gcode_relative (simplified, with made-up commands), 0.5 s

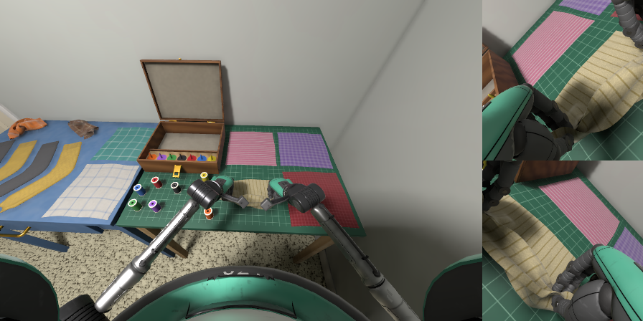R 376 -122 47, -1 3 -100, 97 25 -1, 1, tips 15 40 123, 21 54 125, 4 58 124, -12 52 122, -27 54 109. L 386 51 47, -1 -1 -100, -96 28 0, 2, tips 16 -40 123, 21 -55 125, 4 -59 125, -12 -53 122, -28 -55 110. Base. Head 0 48. Camera 91 0 612, 65 0 -76, 0 -100 0

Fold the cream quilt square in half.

T1 G91 G1 X-19.5 Y-3.4 Z-20.1 A0.0 B0.0 C0.0 S0.3
T2 G91 G1 X-18.9 Y-3.0 Z-20.0 A0.0 B0.0 C0.0 S0.2
